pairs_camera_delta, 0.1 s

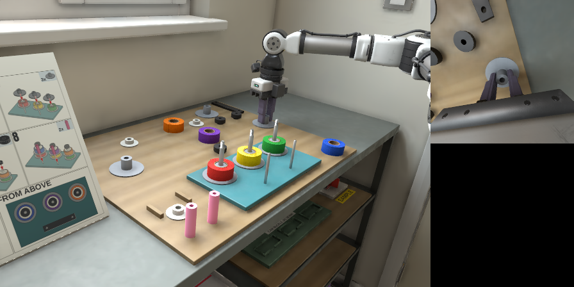R 151 -77 1102, -7 91 41, 77 -21 60, 23. Base. Camera 404, 7 -91 -41

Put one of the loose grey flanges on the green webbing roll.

position x=+0 y=-6 z=-7 grip=-10 | base forward=+0 left=+0 turn_left=+0.0
